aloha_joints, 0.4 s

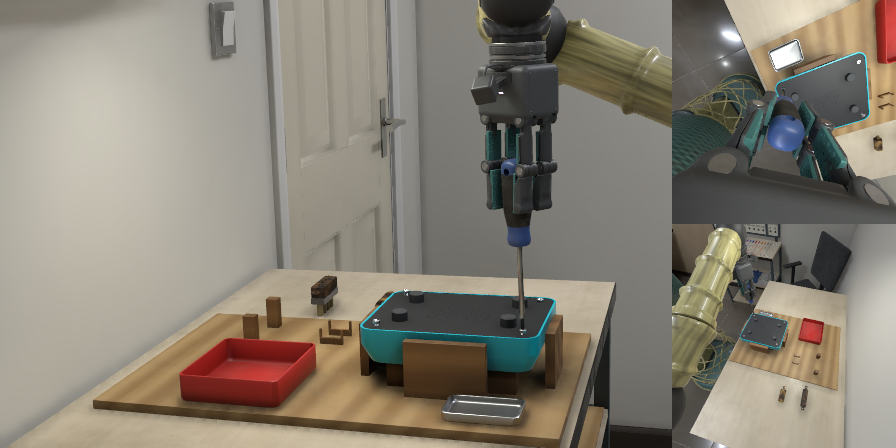R joints 111 20 100 113 -64 -96 -132, 509 113 1108, -1 1 -100, 75 -66 -1, 31. Torso joints 529. Base. Camera 394 1362 1339, 25 -95 -20, -97 -25 -4
[1.945, 0.348, 1.740, 1.980, -1.122, -1.679, -2.302, 0.27, 0.529, 0.000, 0.000, 0.000]

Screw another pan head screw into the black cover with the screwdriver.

[2.064, 0.358, 1.612, 1.986, -1.060, -1.572, -1.514, 0.00, 0.529, 0.000, 0.000, 0.000]
